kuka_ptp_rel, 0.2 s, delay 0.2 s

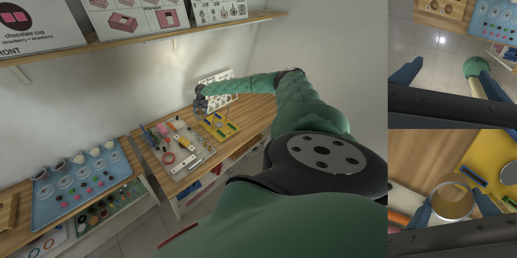R joints 71 67 -96 86 -97 66 -115, 749 -595 117, 0 0 -100, -69 -72 0, 77. L joints -7 108 12 105 109 -90 18, 625 634 594, 0 0 -100, 0 -100 0, 110. Torso joints 851. Base. Head -38 47. Camera 125 -49 830, 54 -42 -73, -61 -79 0

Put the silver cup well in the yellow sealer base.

R: PTP_REL {A1 -1.22, A2 4.02, A3 0.22, A4 1.67, A5 0.41, A6 -1.20, A7 -2.06}
R: GRIP(67.6)
L: PTP_REL {A1 -0.12, A2 0.06, A3 0.05, A4 -0.05, A5 0.04, A6 0.05, A7 -0.03}
